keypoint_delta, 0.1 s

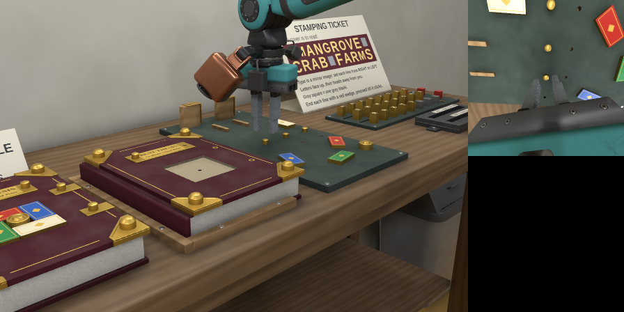R 59 278 990, 0 100 0, 86 0 -51, 24. Base. Camera 315, 0 32 95, 100 1 0

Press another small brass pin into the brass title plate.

R500500500 B500500500
